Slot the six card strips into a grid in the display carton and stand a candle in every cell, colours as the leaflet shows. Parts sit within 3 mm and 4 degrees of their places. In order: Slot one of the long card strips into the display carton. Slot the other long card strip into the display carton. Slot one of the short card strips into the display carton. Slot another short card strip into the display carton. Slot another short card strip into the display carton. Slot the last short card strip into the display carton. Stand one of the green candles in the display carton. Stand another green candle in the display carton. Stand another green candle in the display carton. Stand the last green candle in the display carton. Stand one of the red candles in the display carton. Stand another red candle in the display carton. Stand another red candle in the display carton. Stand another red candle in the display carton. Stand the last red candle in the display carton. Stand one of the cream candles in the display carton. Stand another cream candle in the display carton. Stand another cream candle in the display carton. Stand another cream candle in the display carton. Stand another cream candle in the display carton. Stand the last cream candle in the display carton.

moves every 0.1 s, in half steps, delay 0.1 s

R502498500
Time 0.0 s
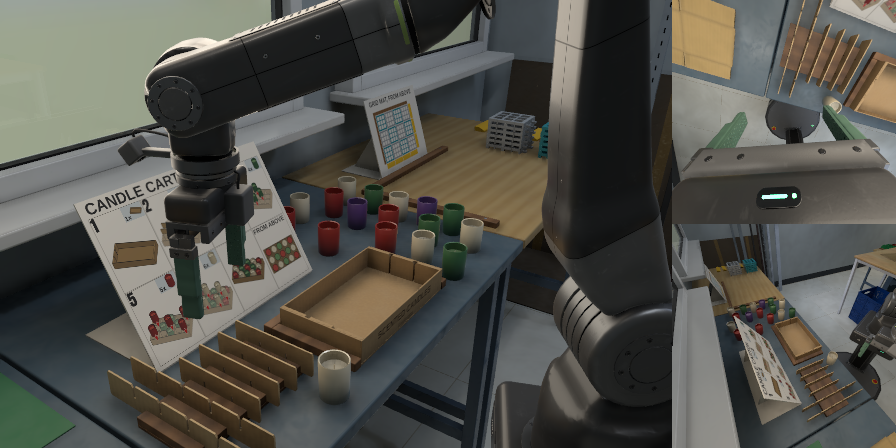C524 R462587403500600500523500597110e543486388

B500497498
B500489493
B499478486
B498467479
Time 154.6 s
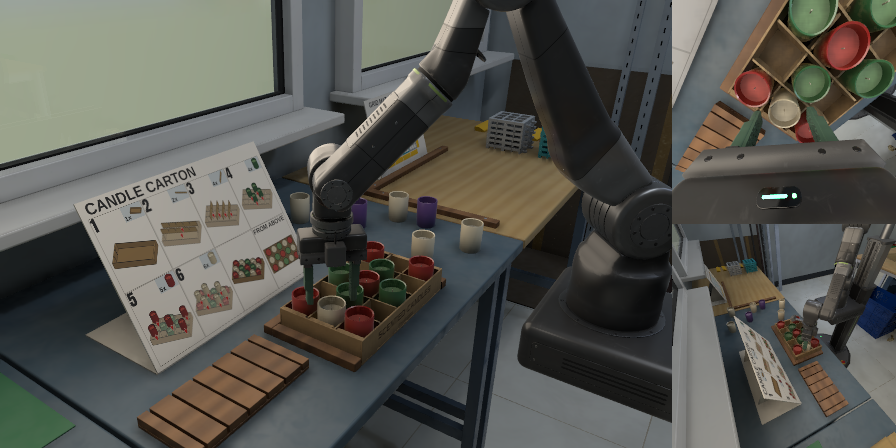C524 R494634477500600500598500518064e548503464

R495456575
R493484598
R494498605
R494504605
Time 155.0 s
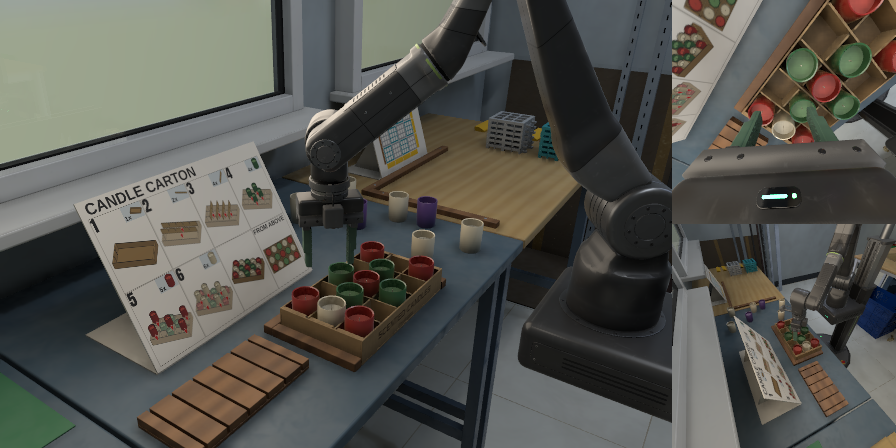C524 R492626494500600500598500518064e553499472

R494506605
R494506605
R496506605
R496506605
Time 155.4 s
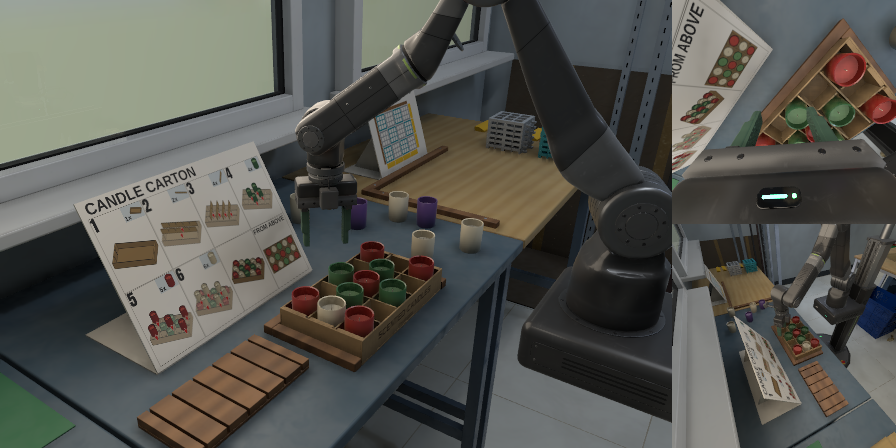C524 R491627517500600499598500518064e549503484

R494506605
R494504603
R492504602
R492506604
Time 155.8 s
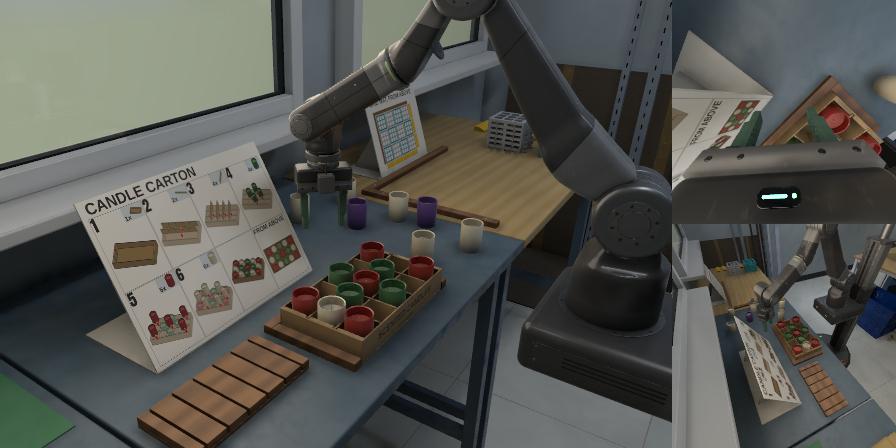C524 R489629540500600499598500518064e546509496

R490506604
R486506603
R482504602
R478504602
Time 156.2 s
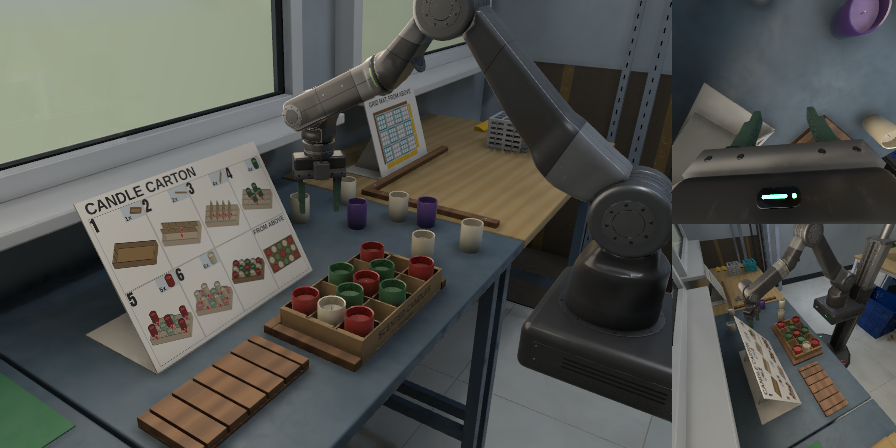C524 R486630563500600500598500518064e542518509

R474504599
R472504599
R468504598
R470504590
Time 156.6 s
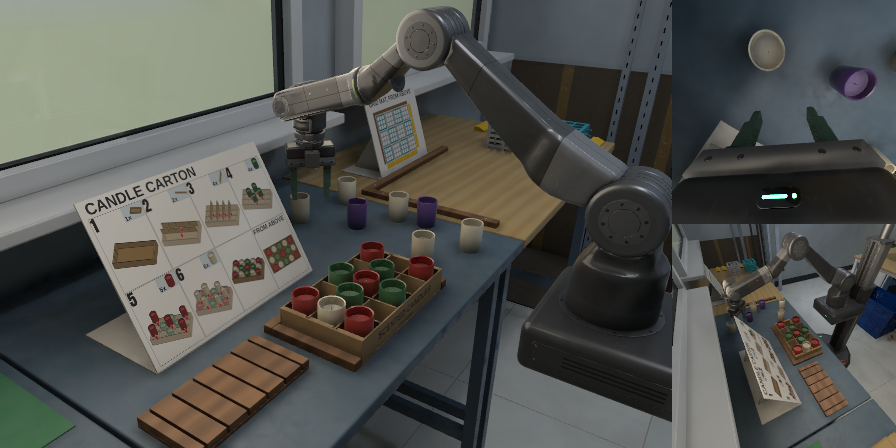C524 R480631586500600500598500518064e538532522

R473504576
R479502557
R487500536
R494498519
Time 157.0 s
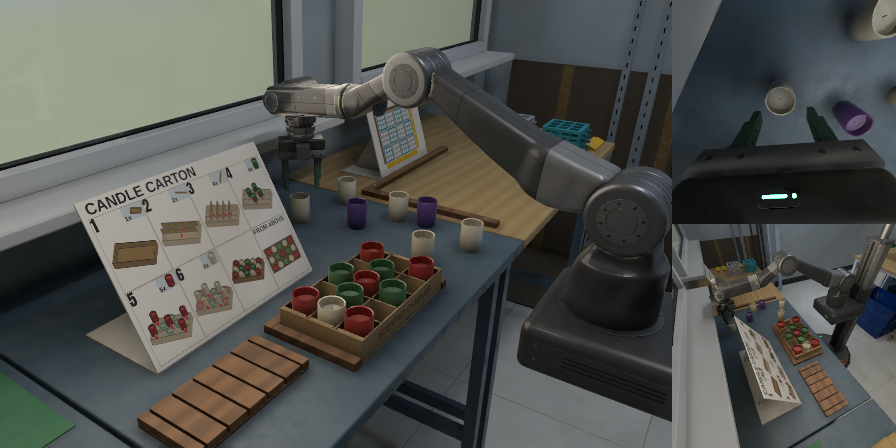C524 R474633601500600500598500518064e533551532

R499498506
hold
hold
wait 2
R501498496
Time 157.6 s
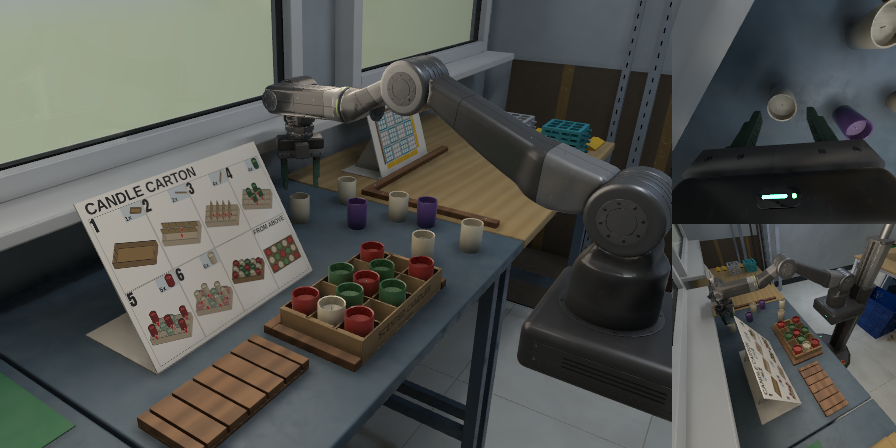C524 R474633603500600500598500518064e533554533

hold
R501498496
hold
hold
R500508498
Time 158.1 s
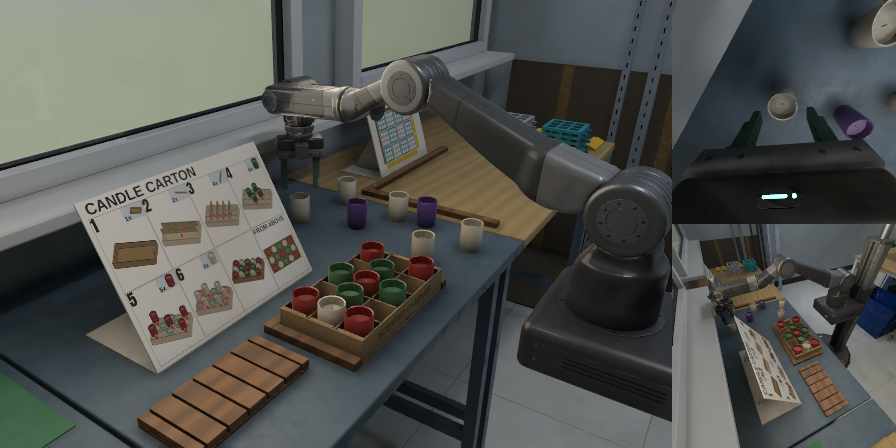C524 R474633602500600500598500518064e533554533

R500520500
R498532500
R498538500
R500532498
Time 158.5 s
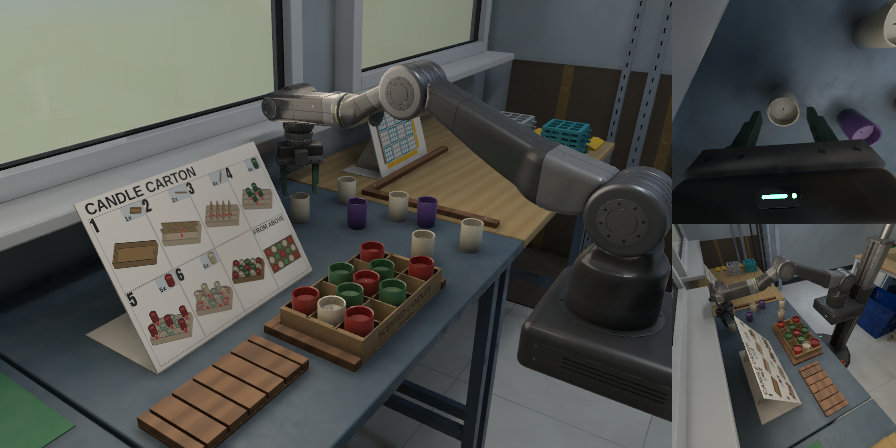C524 R473638603500600500598500518064e532557534

R502518498
R503508496
hold
hold
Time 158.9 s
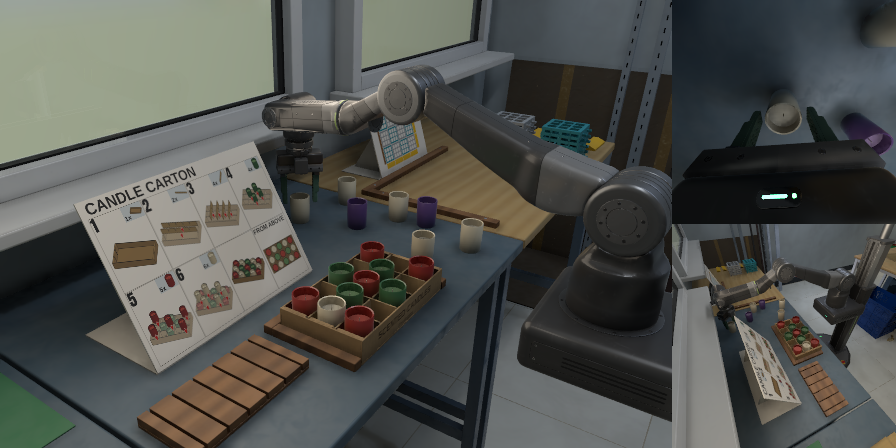C524 R473642602500600500598500518064e531559534

R502498498500500500476
hold
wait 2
R500498498
hold
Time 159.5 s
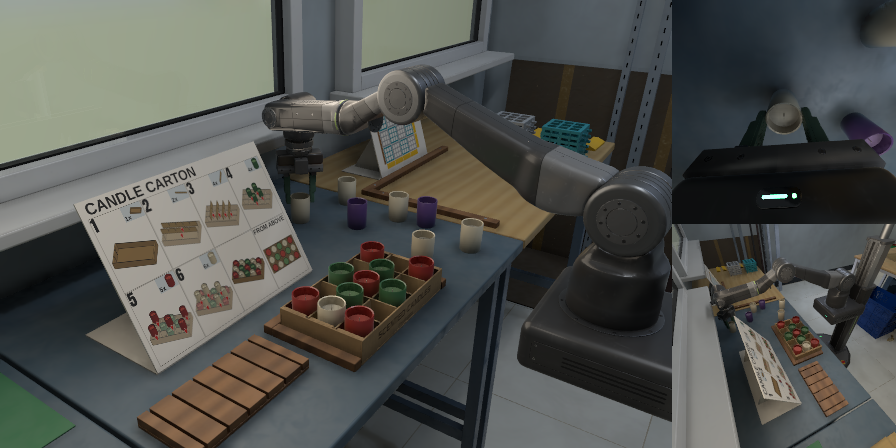C524 R473642602500600500598500518049e531559534

R500496498
R502482498
R502464498
R502436498
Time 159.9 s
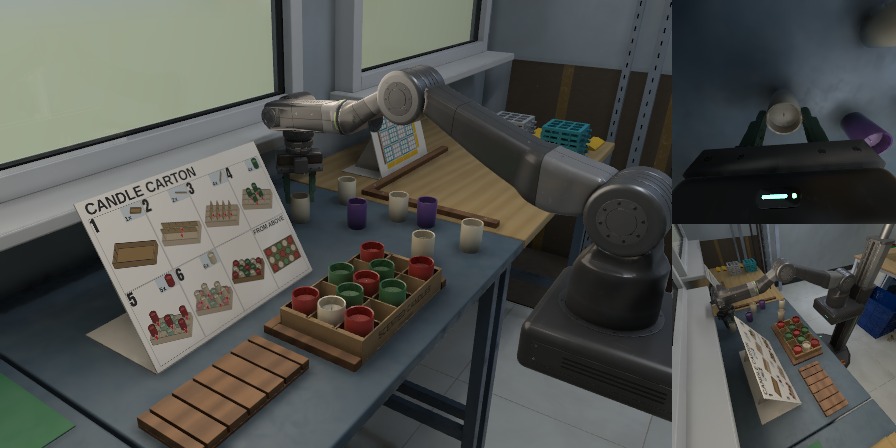C524 R473641602500600500598500518049e532558534

R503412495
R512410472
R521426445
R530452420
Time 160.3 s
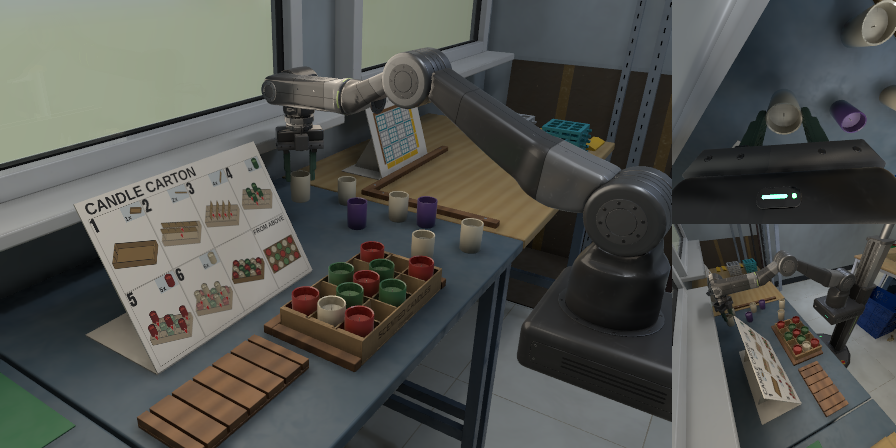C524 R474625600500600500598500518049e534548531

R537476407
R536492401
R534498401
R528500398
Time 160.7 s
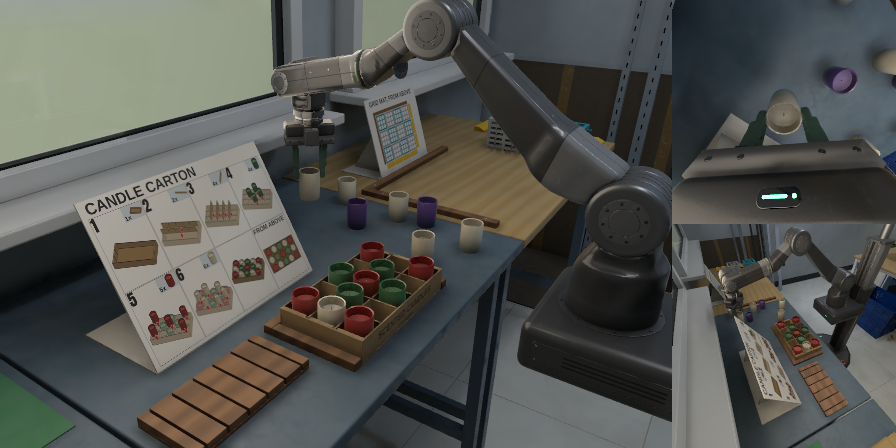C524 R481619581500600500598500518049e541525519

R522500396
R518500398
R514500397
R512500396
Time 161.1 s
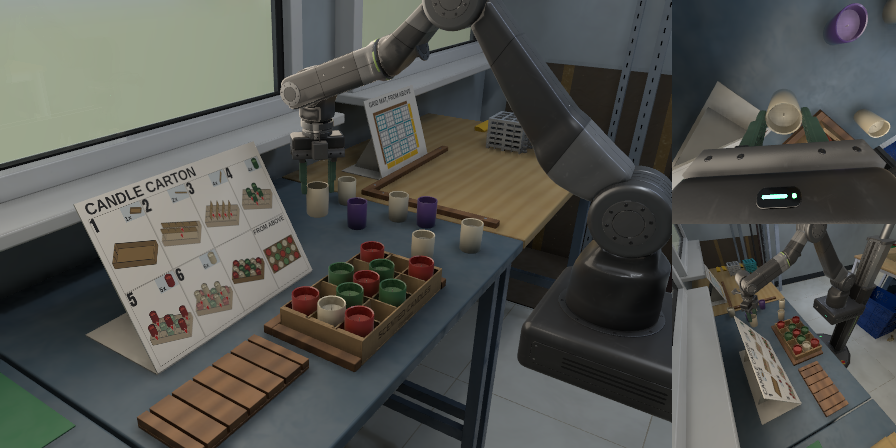C524 R486619559500600500598500518049e546513506

R510500396
R508500396
R506500395
R508500396
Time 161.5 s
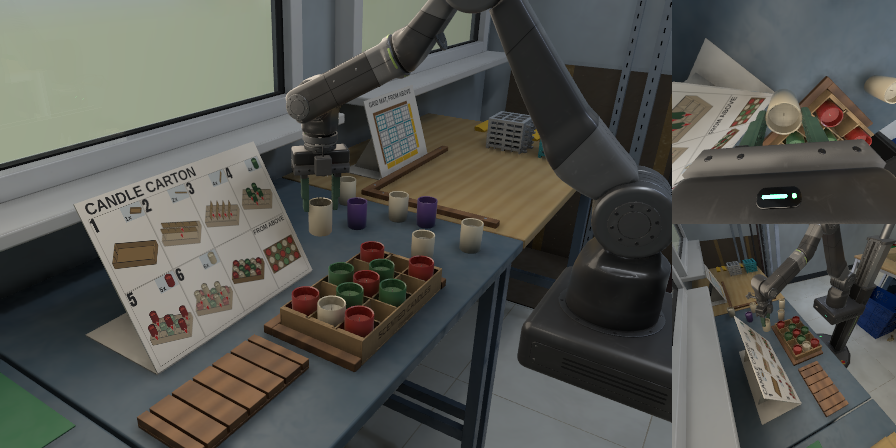C524 R488620536500600500598500518049e549505494

R510500396
R508500398
R508500400
R507500412
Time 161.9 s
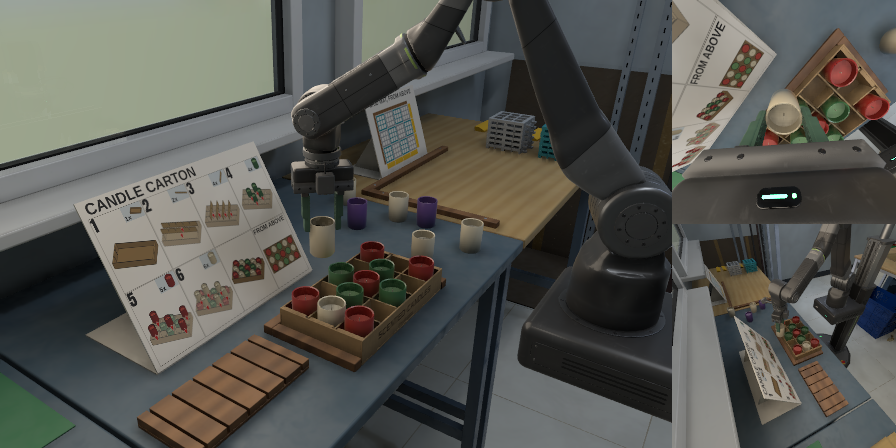C524 R489620513500600500598500518049e552501482

R508500428
R506500450
R504498470
R503498486
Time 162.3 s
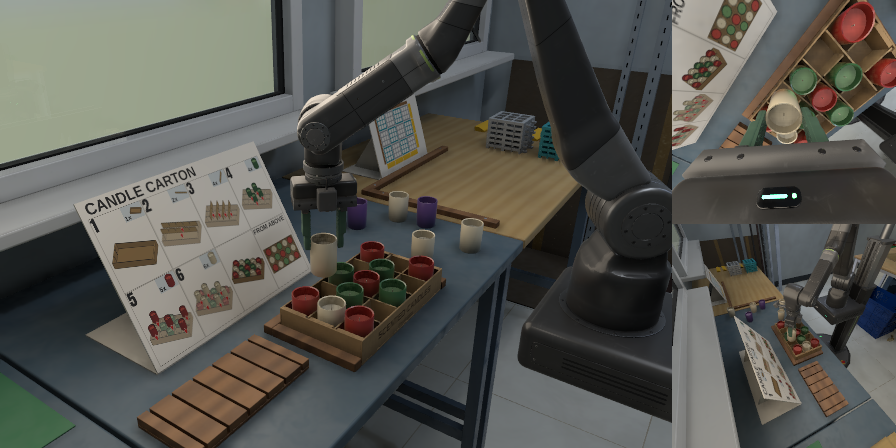C524 R490621496500600500598500518049e554499474

R503498496
hold
hold
hold
hold
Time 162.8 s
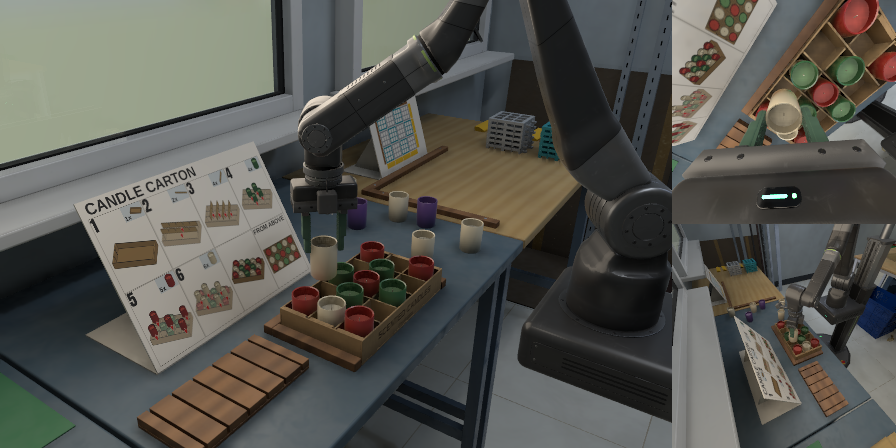C524 R490621495500600500598500518049e554499474

hold
R504498503
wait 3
R502510498
R502526498
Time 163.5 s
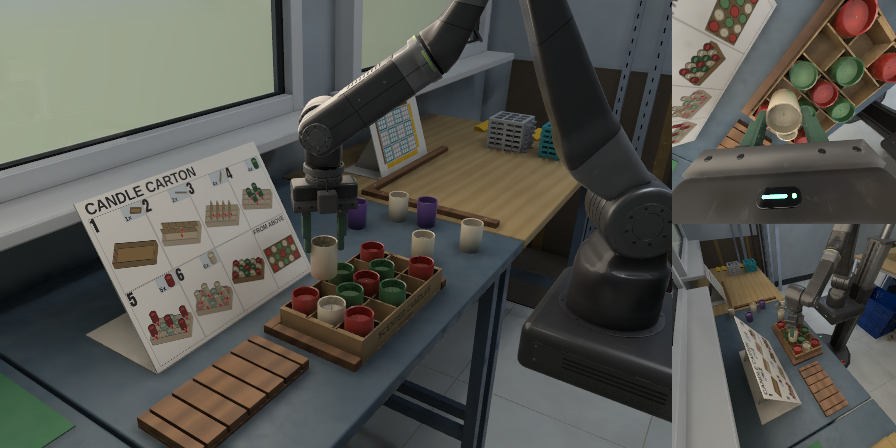C524 R490621496500600500598500518049e554499474

R502536498500502500500
R502538498
R502538500
R504538501
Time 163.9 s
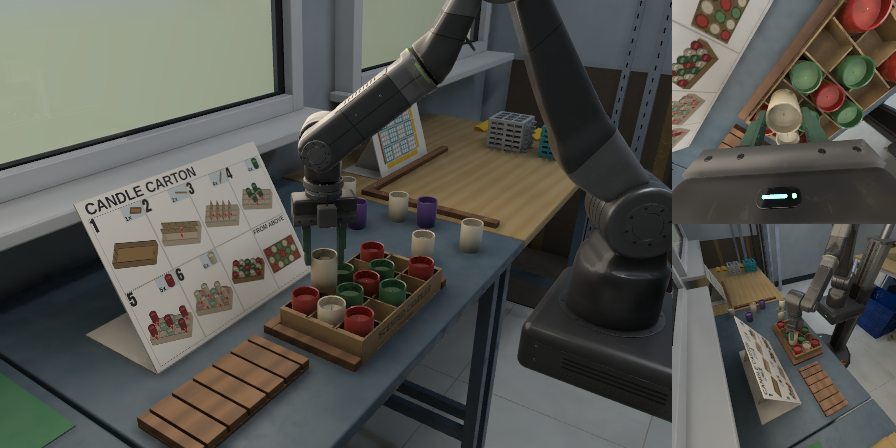C524 R490629495500600500598500517049e549502474

R504540501
R502542500
R502534500
R502520500
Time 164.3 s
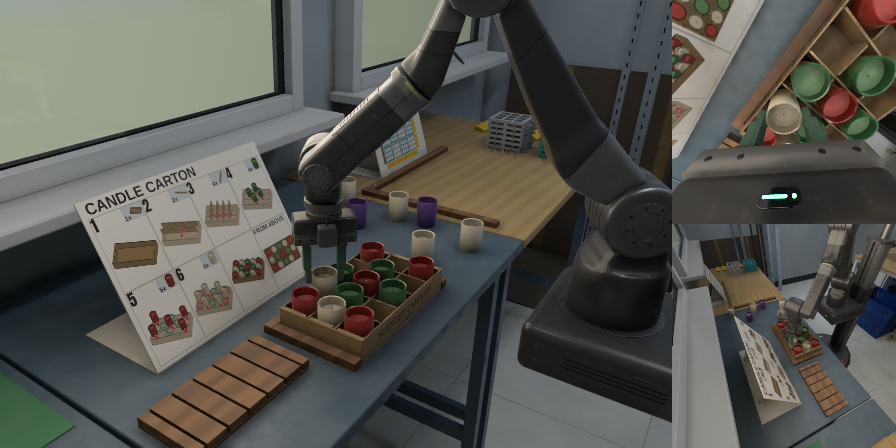C524 R490639495500600500598500517049e542507475

R502506500
hold
hold
R504498501500500500515
hold
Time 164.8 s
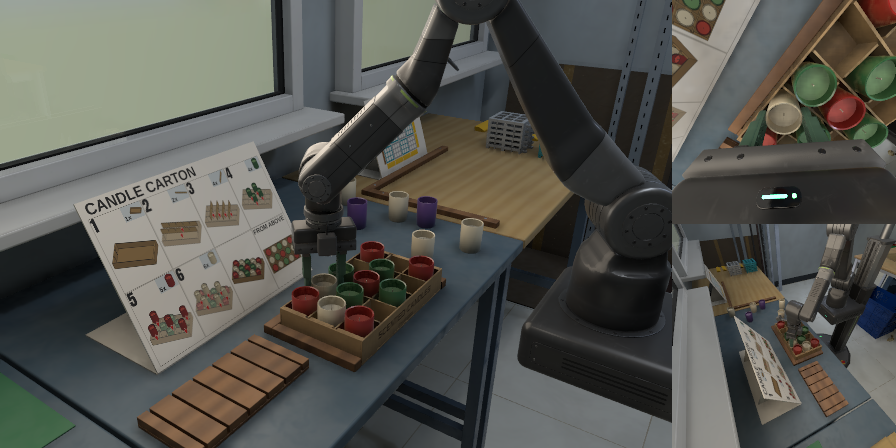C524 R490641495500600500598500517049e542508475

hold
hold
hold
hold
R502492498
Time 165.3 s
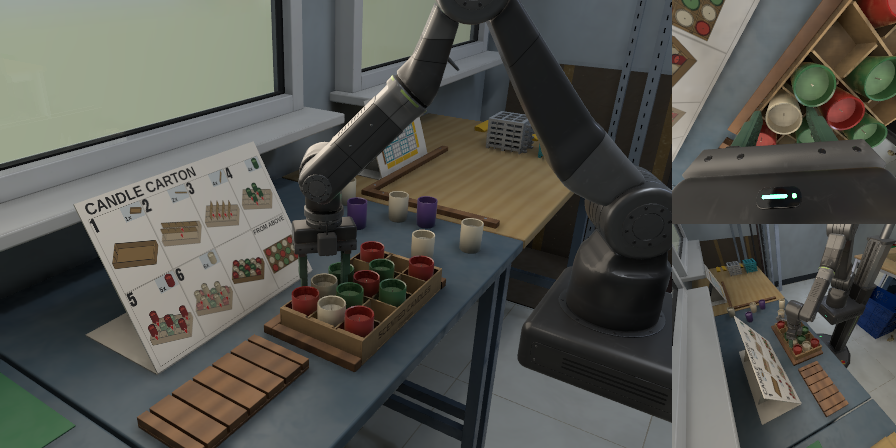C524 R490641496500600500598500517064e542508475

R502476498
R511458508
R528442526
R548448546
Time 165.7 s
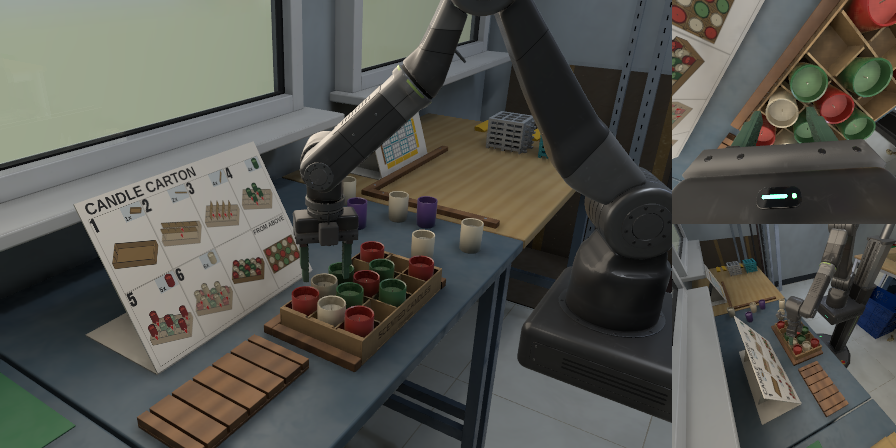C524 R492635497500600500598500517064e545505475

R565470562
R574492572
R577502574
R575504574
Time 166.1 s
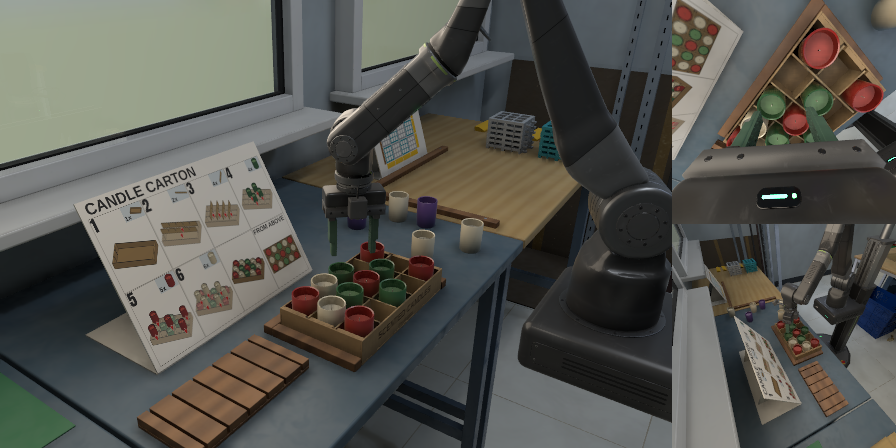C524 R508630513500600500598500517064e557498483

R575506572
R577506572502500500500
R577504574
R575504574
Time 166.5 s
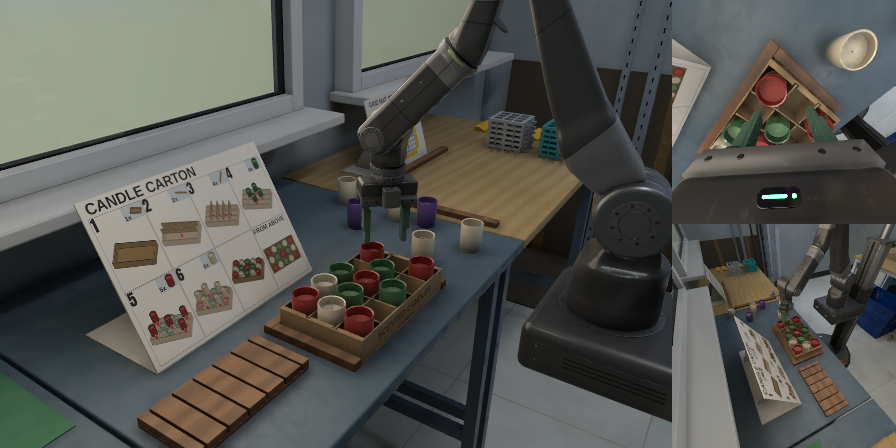C524 R522631527500600500598501517064e561497490

R575506572
R570504567
R562504559
R546504544
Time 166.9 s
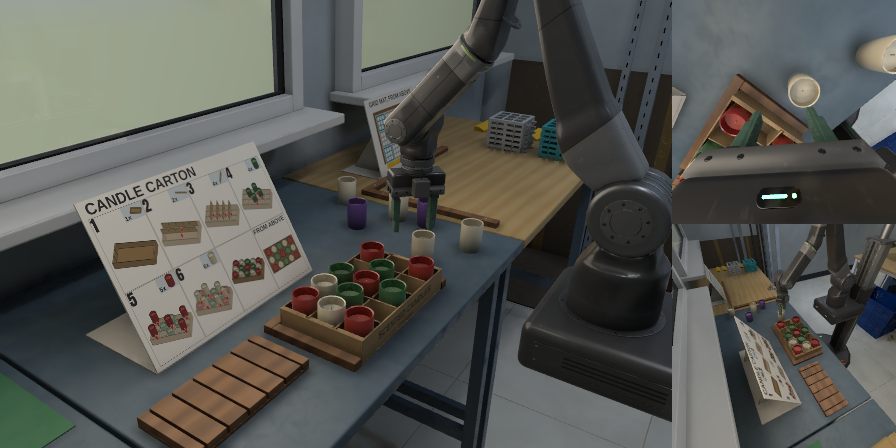C524 R538632542499600500598501517064e567496500

R529502528
R516500513
R507500504
hold
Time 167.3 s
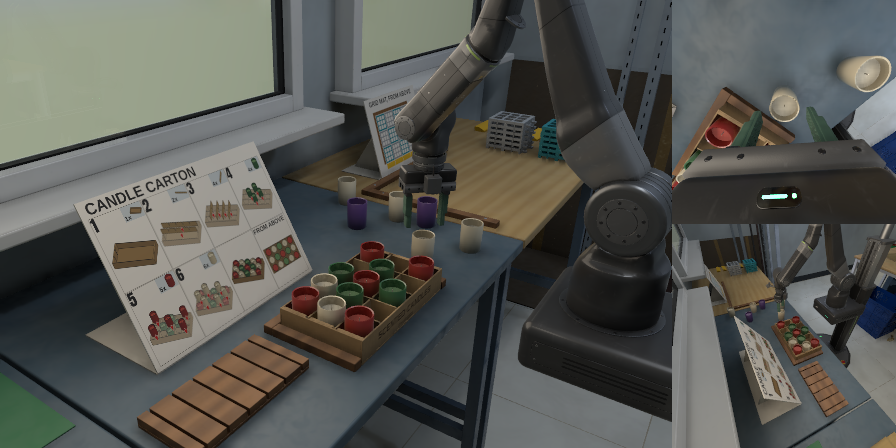C524 R543633548500600500598500518064e570496504

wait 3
R500498498
hold
hold
R501510496
R501522496
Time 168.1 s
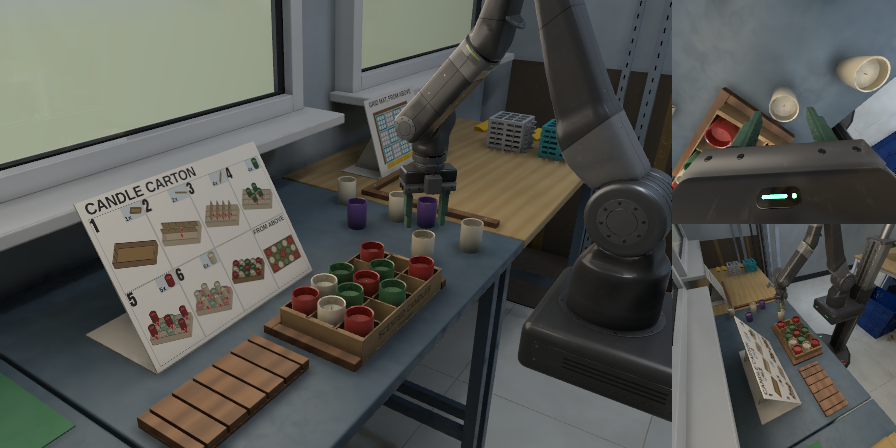C524 R543633548500600500598500517064e570496504

R501532496500498500500
R500536498
R500530498
R502520498
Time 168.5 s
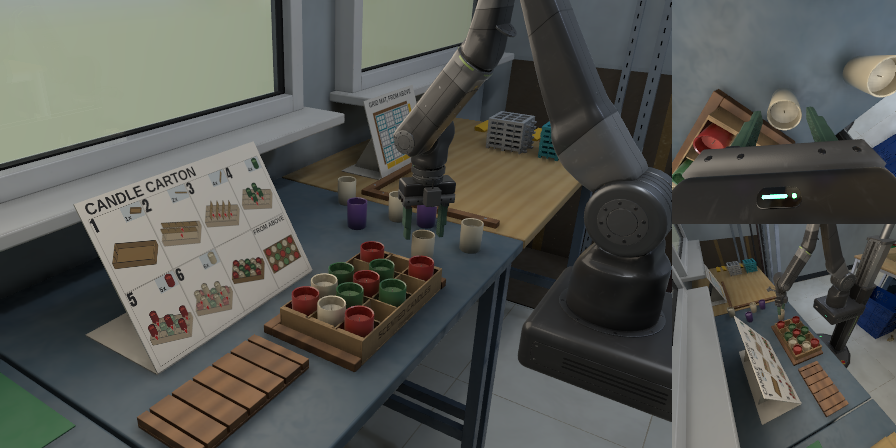C524 R543640547500600500598500518064e566500507

R502508498
hold
R500498498500500500477
hold
hold
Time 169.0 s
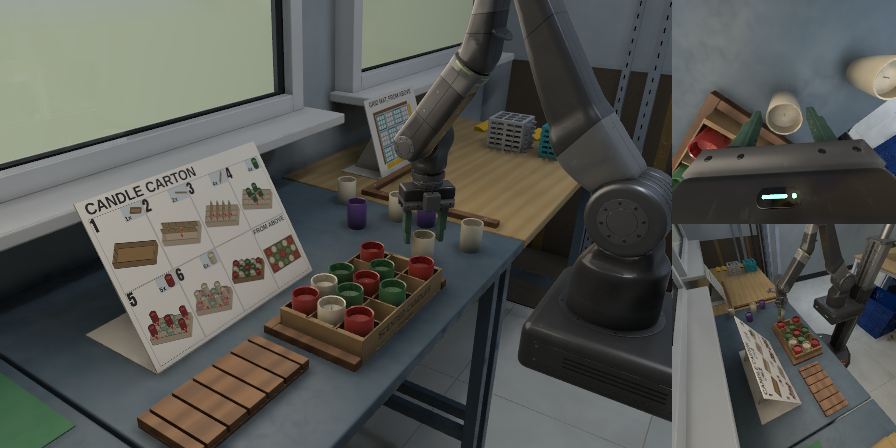C524 R543642547500600500598500518064e564501509

hold
hold
hold
R502496498
R502482498
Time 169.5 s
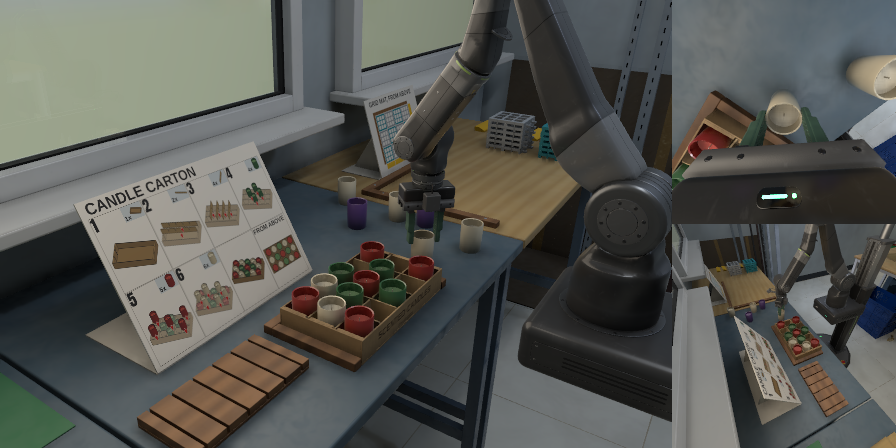C524 R543642547500600500598500518048e564501509

R502462498
R500432498
R498410489
R490416459
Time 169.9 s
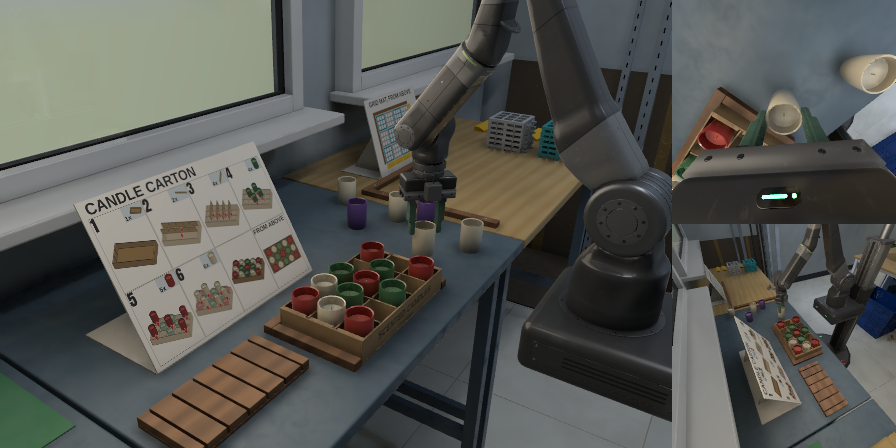C524 R543631547500600500598500518048e573494501

R478438424
R472466405
R470486396
R470498394
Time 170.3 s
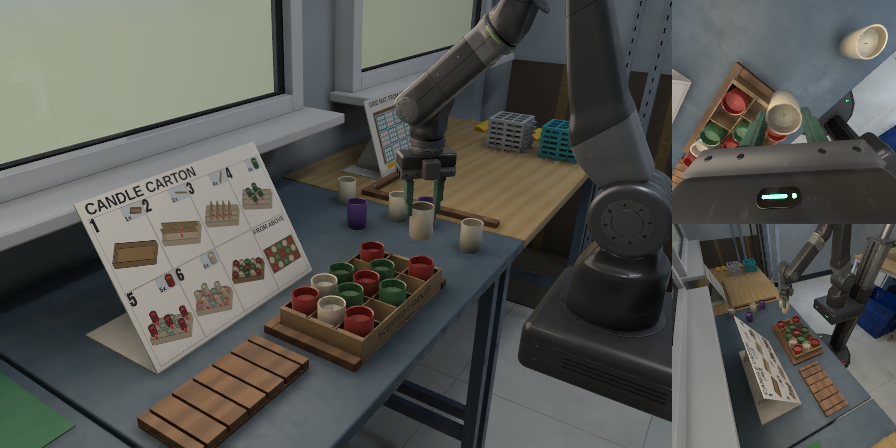C524 R539620533500600501598500518048e578489490

R470504394
R474504405
R477504420
R485504444
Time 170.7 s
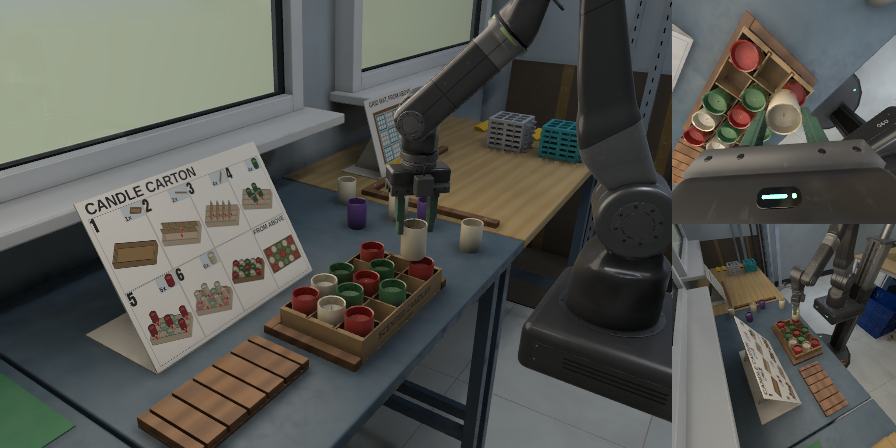C524 R533620511500600501598500518048e578488479

R492502468
R497500485
hold
hold
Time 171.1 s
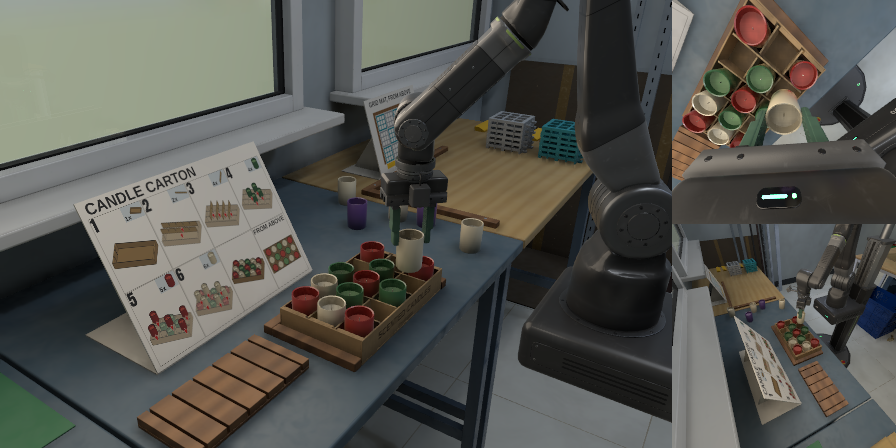C524 R530621502500600500598500518048e578487476

hold
hold
R502500500
R502500502
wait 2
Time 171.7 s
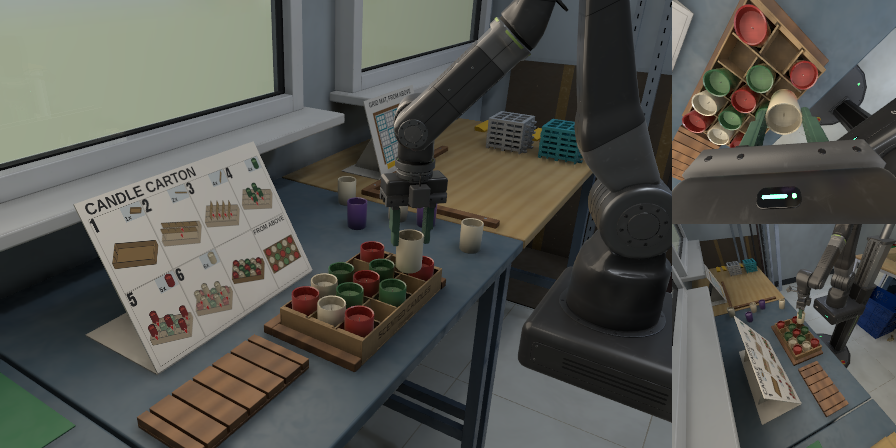C524 R530621503500600500598500518048e578487476

hold
R502512498
R502528498
R500536500
R500538500500502502500
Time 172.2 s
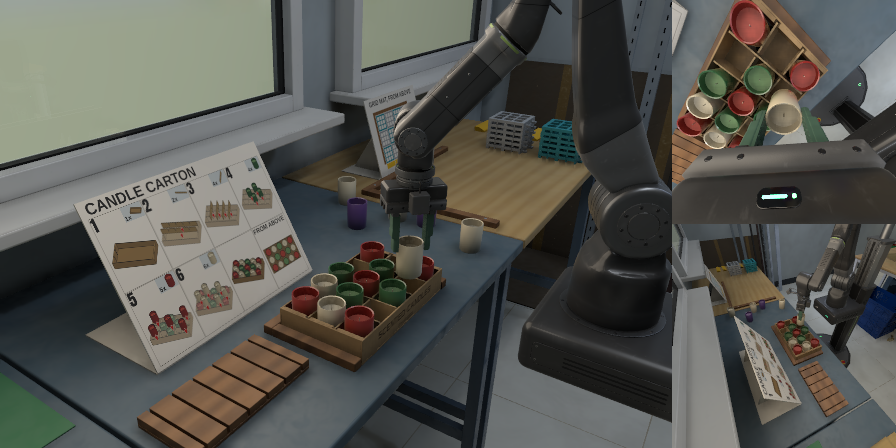C524 R530625503500600500598500518048e575489477

R502538500
R502538500
R502542498
R502544498
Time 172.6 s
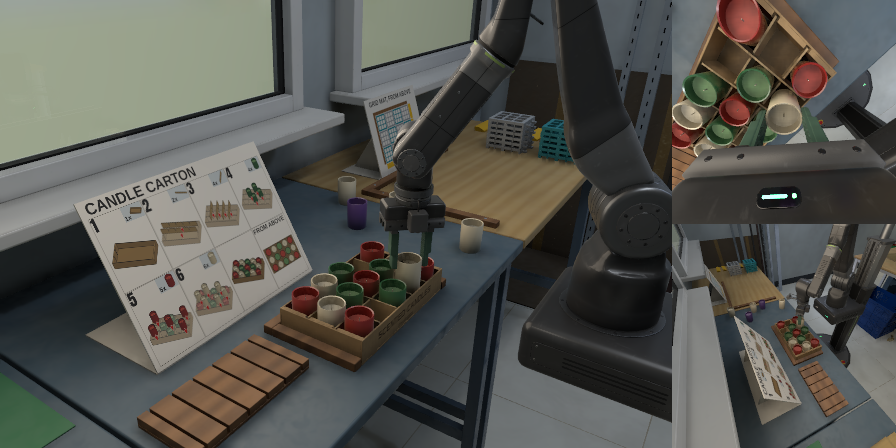C524 R530634503499600500598501517048e566492479

R500534500
R500520500
R502508500
hold
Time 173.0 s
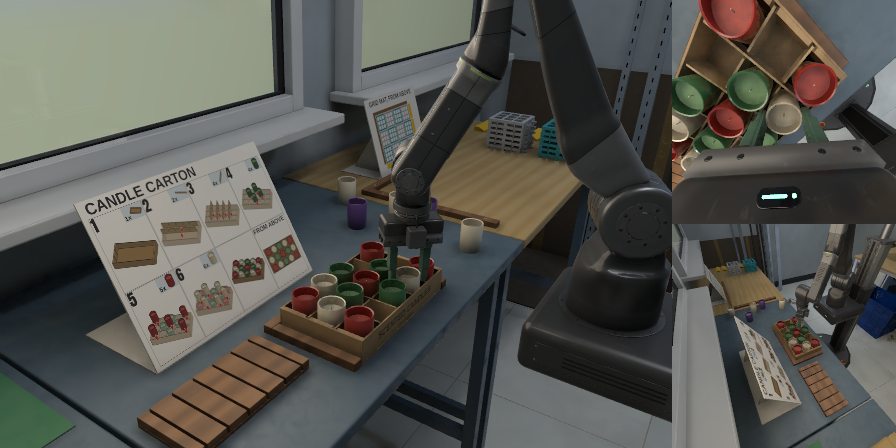C524 R530641503500600500598500517048e558497480

hold
R502500500500500500516
hold
hold
hold
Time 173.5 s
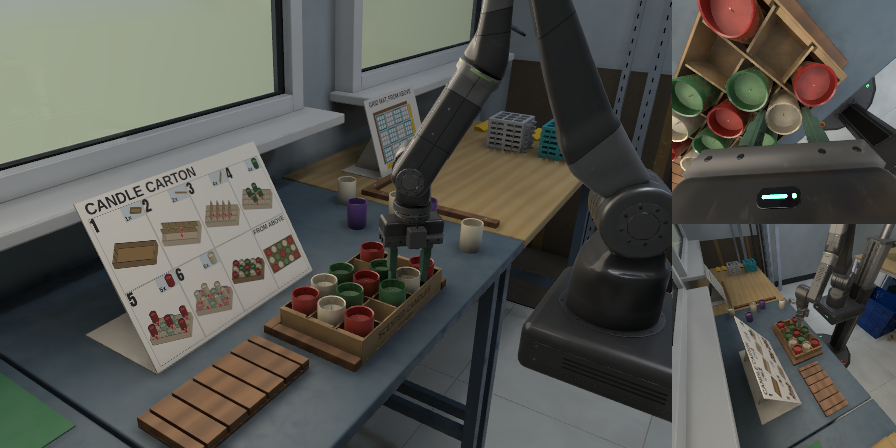C524 R530641503499600500598501517061e558497480

hold
hold
R502492498
R502476498
R508458510
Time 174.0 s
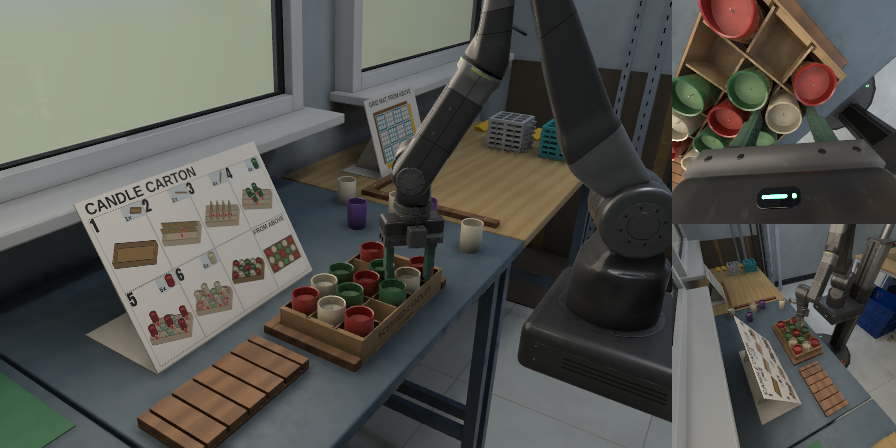C524 R530640503499600500598501517064e558497480

R522444531
R539450552
R553472572
R559492583
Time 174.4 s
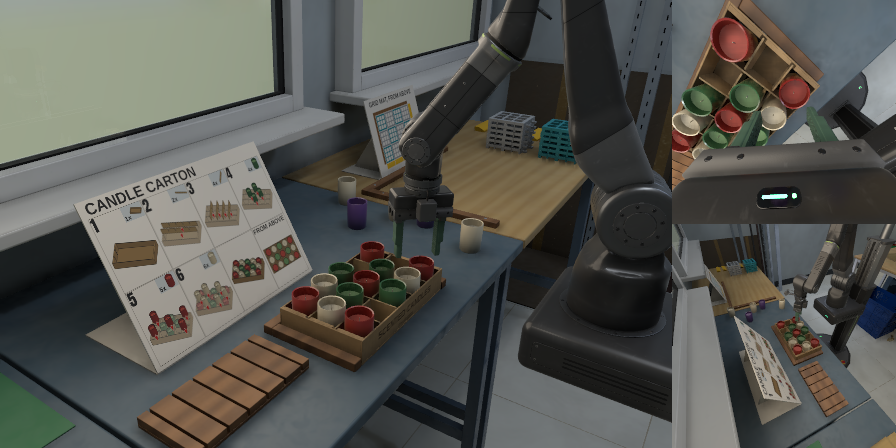C524 R536630511499600500598501517064e570491481

R560502587
R562506588
R563508586
R563508586
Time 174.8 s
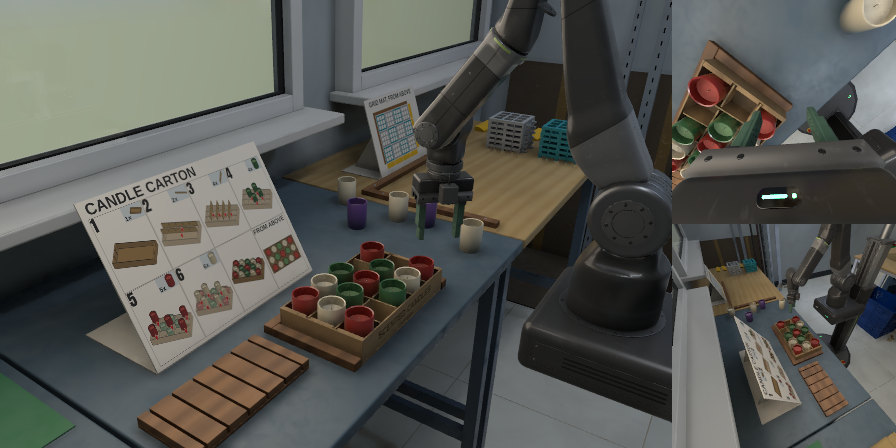C524 R549630530499600499598501517064e575491492

R563506586502498498500
R563506586
R563508586
R557506581
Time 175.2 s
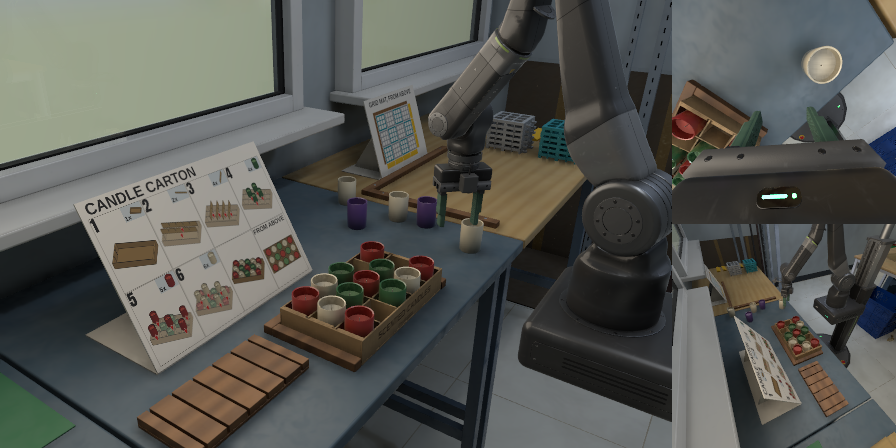C524 R563632549499600500598501518064e579493504

R550506569
R539504552
R524504533
R513500517
